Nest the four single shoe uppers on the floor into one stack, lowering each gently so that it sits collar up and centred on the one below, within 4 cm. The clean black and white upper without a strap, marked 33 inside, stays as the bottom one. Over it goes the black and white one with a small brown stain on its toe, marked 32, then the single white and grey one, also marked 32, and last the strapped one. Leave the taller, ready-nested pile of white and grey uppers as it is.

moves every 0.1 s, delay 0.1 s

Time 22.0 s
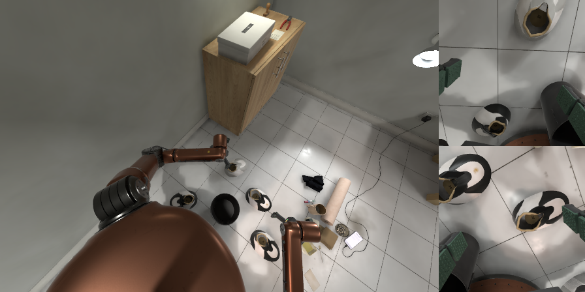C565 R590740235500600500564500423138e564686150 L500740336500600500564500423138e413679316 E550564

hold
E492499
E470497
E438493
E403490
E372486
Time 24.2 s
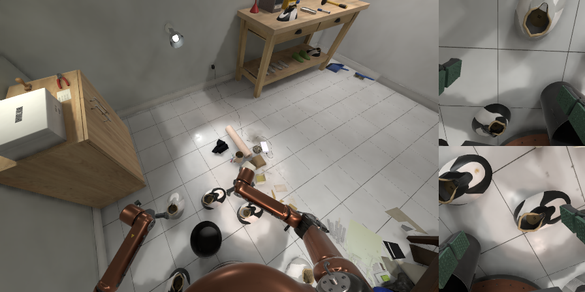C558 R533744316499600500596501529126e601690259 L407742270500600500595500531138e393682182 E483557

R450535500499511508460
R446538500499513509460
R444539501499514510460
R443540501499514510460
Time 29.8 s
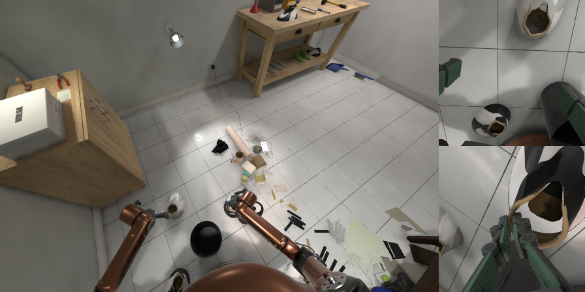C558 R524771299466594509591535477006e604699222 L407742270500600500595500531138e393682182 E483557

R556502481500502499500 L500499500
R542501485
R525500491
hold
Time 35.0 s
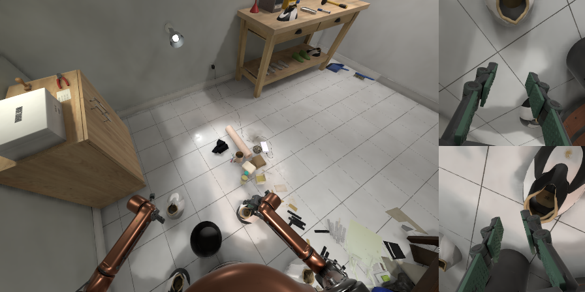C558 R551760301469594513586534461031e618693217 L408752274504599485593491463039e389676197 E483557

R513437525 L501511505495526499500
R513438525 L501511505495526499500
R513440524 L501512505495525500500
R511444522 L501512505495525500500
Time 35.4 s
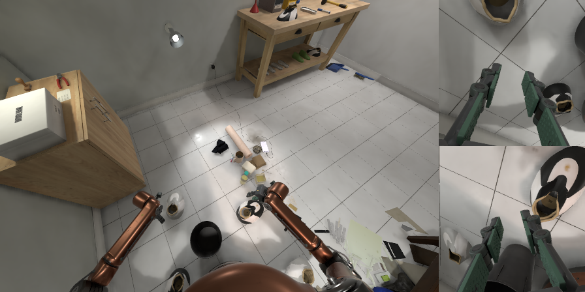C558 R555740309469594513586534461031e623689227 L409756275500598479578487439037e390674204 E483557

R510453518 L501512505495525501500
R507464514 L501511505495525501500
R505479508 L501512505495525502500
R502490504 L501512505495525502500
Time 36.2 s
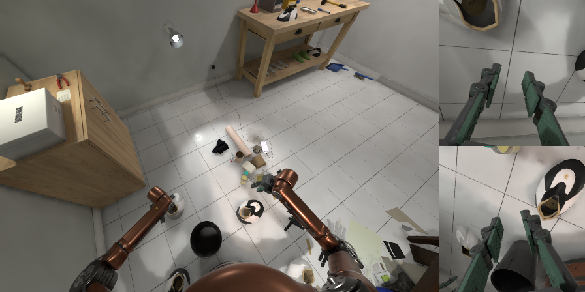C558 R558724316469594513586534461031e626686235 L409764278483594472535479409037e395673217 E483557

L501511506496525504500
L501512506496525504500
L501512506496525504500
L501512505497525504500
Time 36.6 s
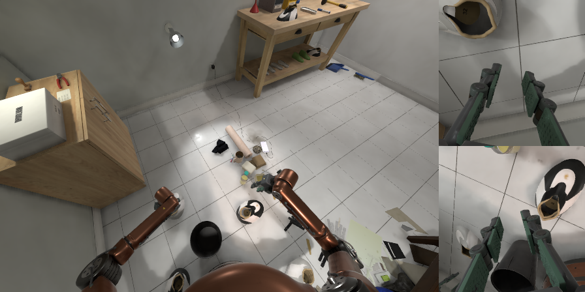C558 R558724316469594513586534461031e626686235 L410767280472592473510475404037e398673221 E483557

L501512505497525504500
L501512506498525505500
L501511506498525505500
L501511506498526505500
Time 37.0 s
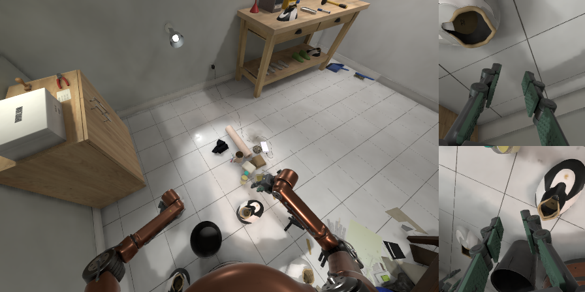C558 R558724316469594513586534461031e626686235 L410771282461590479485472405037e400674223 E483557

L501512506498526505500
L501512506499526505500
L501512506499525505500
L501511506500525505500
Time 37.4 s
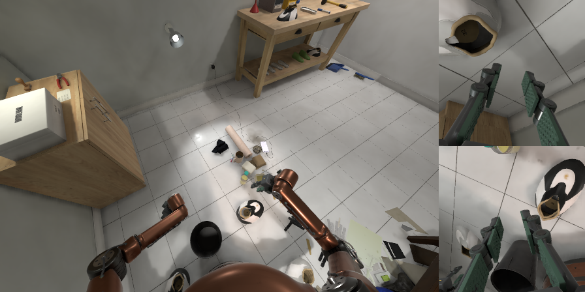C558 R558724316469594513586534461031e626686235 L410775284451587490461468414037e401674224 E483557

L502512506500525505500
L502512506500525506500
L502512506501525506500
L501512506501526506500
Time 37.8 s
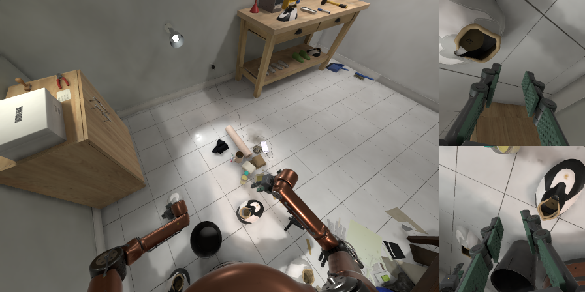C558 R558724316469594513586534461031e626686235 L410779286445584504441465427037e402675224 E483557

L501511506502526505500
L501512506502526505500
L502511506502525505500
L502511505501523505500
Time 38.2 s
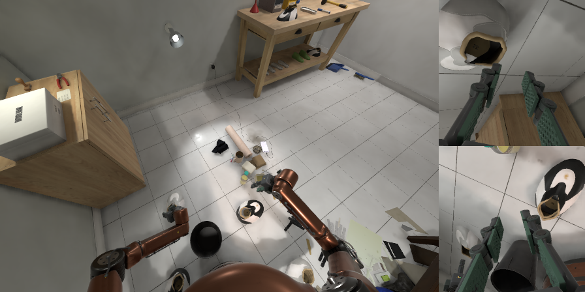C558 R558724316469594513586534461031e626686235 L411783288444580521425461446037e401675222 E483557

L502509505501519504500
L501507504501515503500
hold
hold
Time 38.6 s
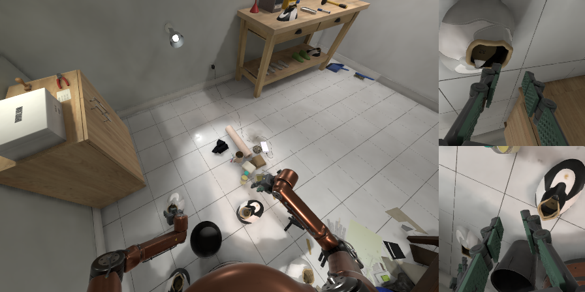C558 R558724316469594513586534461031e626686235 L411786290446577533418458462037e400675221 E483557

hold
hold
L498506501
L496513502500501500500e506503503
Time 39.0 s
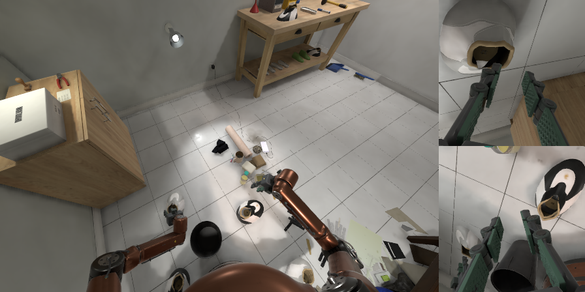C558 R558724316469594513586534461031e626686235 L411786290446577535417458464037e400675221 E483557

L492521504
L490525506
L488525508
L487524508
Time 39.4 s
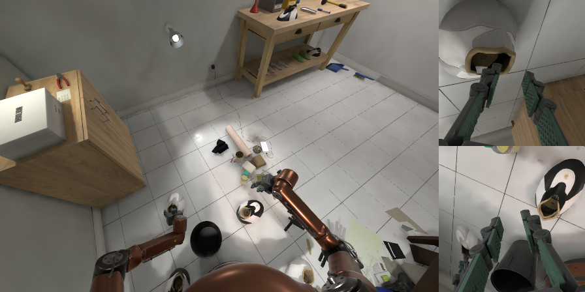C558 R558724316469594513586534461031e626686235 L409792291446577535417458464037e405678222 E483557

L488520508
L489517507
L492511505
L495507503
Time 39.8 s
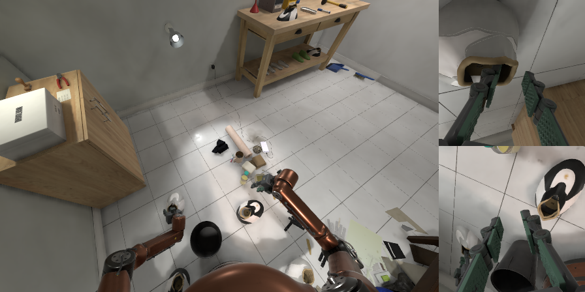C558 R558724316469594513586534461031e626686235 L405799293446577535417458464037e409681223 E483557

hold
hold
hold
L500500500500500500464
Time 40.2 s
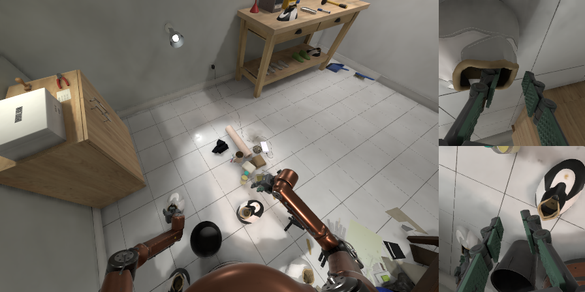C558 R558724316469594513586534461031e626686235 L404800294446577535417458464037e410681223 E483557

hold
hold
hold
L500499500
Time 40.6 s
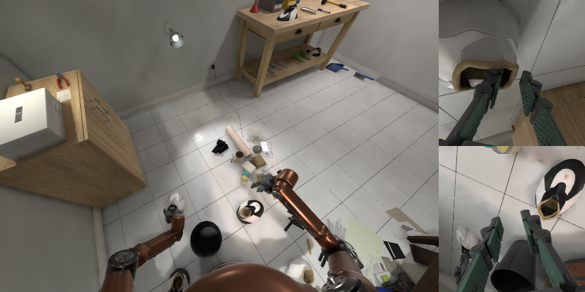C558 R558724316469594513586534461031e626686235 L404800294446577535417458464021e410681223 E483557

hold
hold
hold
hold
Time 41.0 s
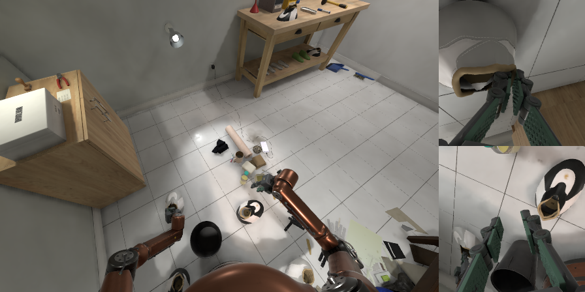C558 R558724316469594513586534461031e626686235 L404800294446577535417458465004e410681223 E483557

hold
hold
hold
L500490500
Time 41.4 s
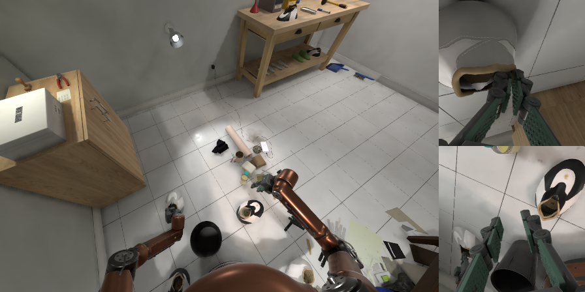C558 R558724316469594513586534461031e626686235 L404800294446577535417458465004e410681223 E483557

L500478500
L499462500
L499451500
L499443501
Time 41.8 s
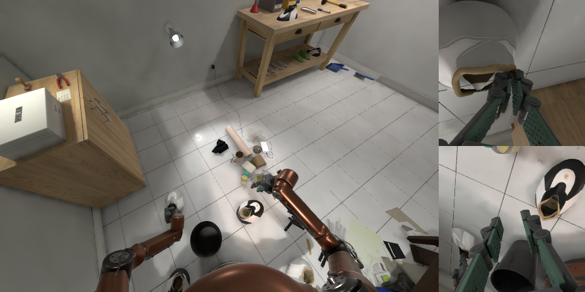C558 R558724316469594513586534461031e626686235 L404793294447577535416458465004e402676222 E483557

L501440501e464466502
L507440504500501500500
L515444508500504500500
L531458516500508500500
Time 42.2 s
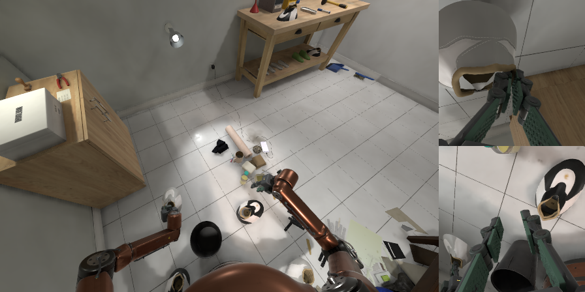C558 R558724316469594513586534461031e626686235 L405775294447577536416458465004e392666223 E483557

L547473524500512501500
L560488529500514501500
L567496530501516500500
L568500528501517500500
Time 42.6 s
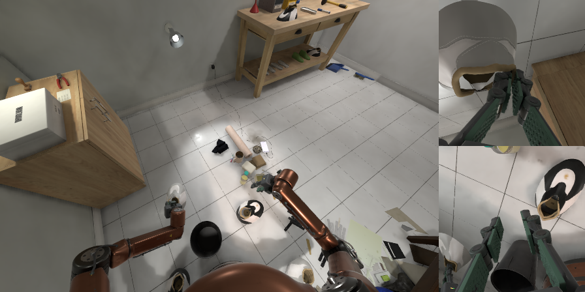C558 R558724316469594513586534461031e626686235 L419766302451577542413458476004e396666229 E483557

L570501526501518499500e531508524
L571501523501518499500e532507524
L572500520501518499500
L572500517501518499500
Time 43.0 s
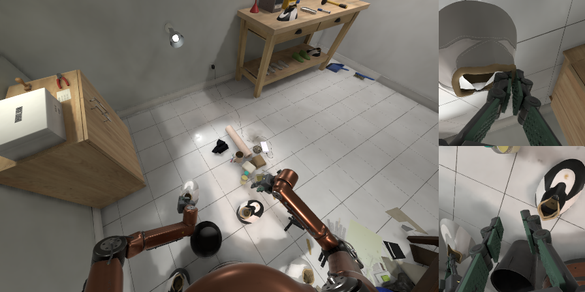C558 R558724316469594513586534461031e626686235 L441767310460577551409458492004e406668237 E483557

L573500514501518499500
L574501510501519499500
L574501507501519499500
L574501503501519499500
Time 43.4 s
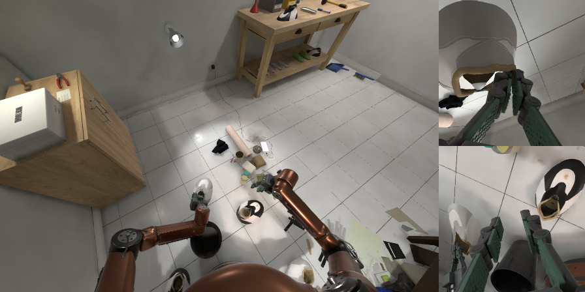C558 R558724316469594513586534461031e626686235 L464767315472576558409459510004e417671242 E483557

L574501500500519499500
L574500496500519499500
L574500493500518499500
L574501489501518499500
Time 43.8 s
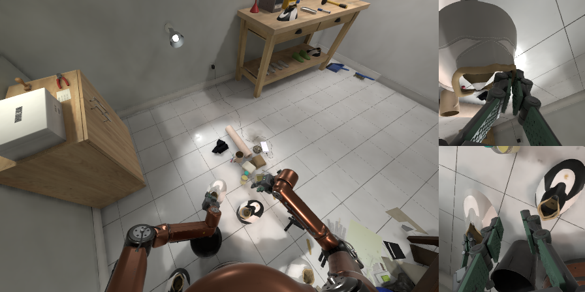C558 R558724316469594513586534461031e626686235 L487767315485576563413459528004e428673246 E483557

L574501486501518499500e536503508
L573501482500518499500e536503507
L571500480500518499500
L570500476500518499500
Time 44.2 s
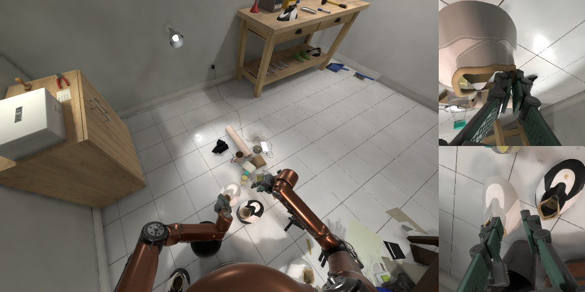C558 R558724316469594513586534461031e626686235 L511768311498576565420459544004e440674248 E483557

L569500474500517499500
L567501472500517499500
L563501472500516499500
L551501476500513499500
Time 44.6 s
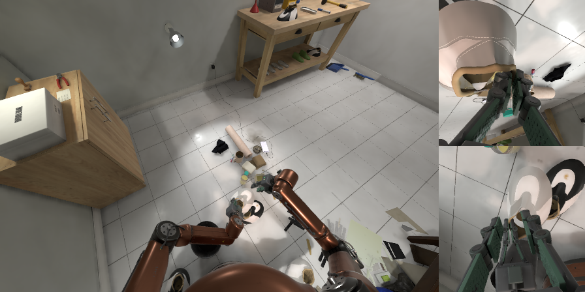C558 R558724316469594513586534461031e626686235 L533768303510576564429460558004e451676248 E483557

L539500481500510499500
L523499489
hold
hold
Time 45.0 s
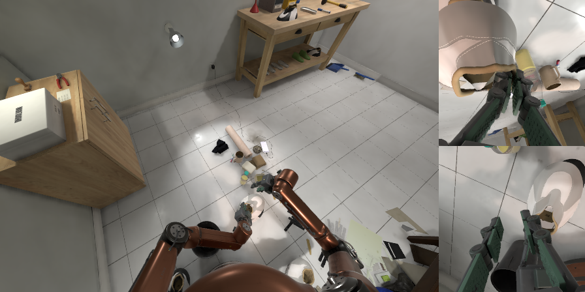C558 R558724316469594513586534461031e626686235 L545769298517576563436460566004e456677247 E483557

hold
hold
L499509499500501500500
L498519499
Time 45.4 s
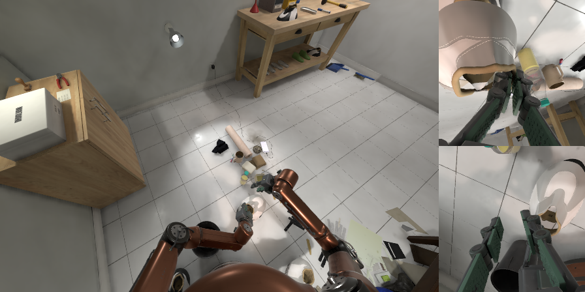C558 R558724316469594513586534461031e626686235 L545769298518576563436460566004e456677247 E483557

L497532498
L497540498500501500500
L498542498
L498540499
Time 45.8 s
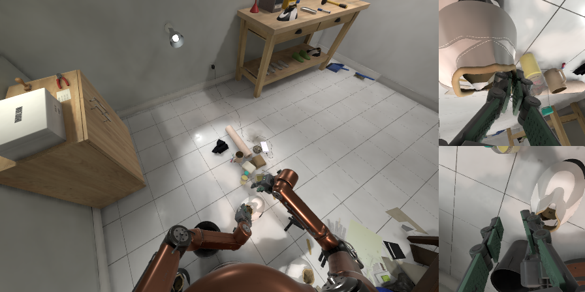C558 R558724316469594513586534461031e626686235 L545778297518576563437460566004e460681242 E483557

L500533500
L499527500
L500516500
hold
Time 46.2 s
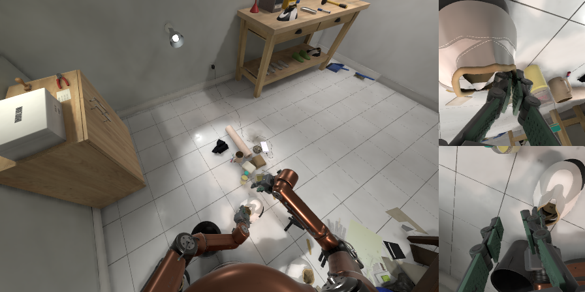C558 R558724316469594513586534461031e626686235 L544789297518576563437460567004e466685236 E483557

L500502499
hold
hold
hold
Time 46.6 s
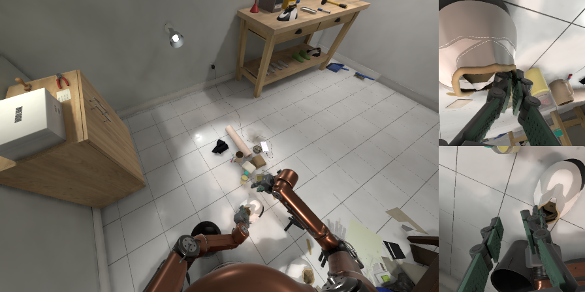C558 R558724316469594513586534461031e626686235 L545790297519576563437460567004e466685236 E483557

L500501500
L500503500
L500505500
L500506500
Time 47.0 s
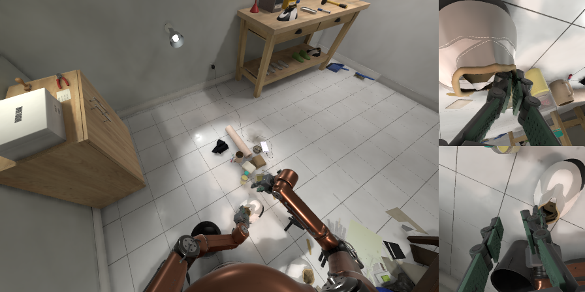C558 R558724316469594513586534461031e626686235 L545791297519576563437460567004e467685235 E483557

L500507500
L500507500
L500507500
L500507500
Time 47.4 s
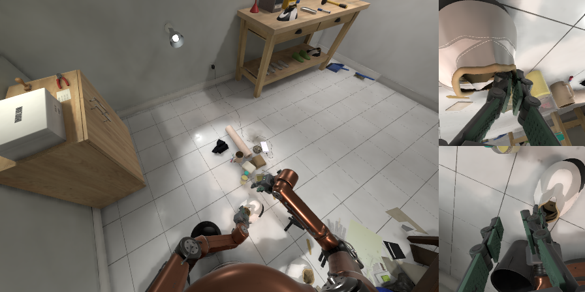C558 R558724316469594513586534461031e626686235 L545793297519576563437460567004e469686233 E483557

L500507500
L499507500
L499499500
hold
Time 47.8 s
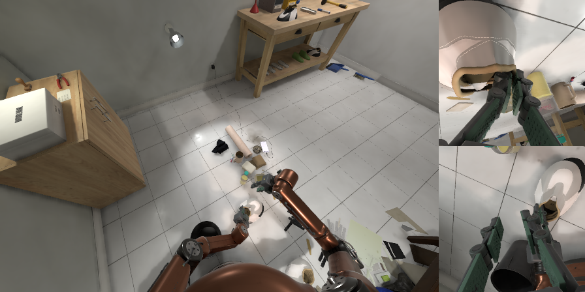C558 R558724316469594513586534461031e626686235 L545795297519575563437460567004e470687233 E483557

hold
hold
hold
hold
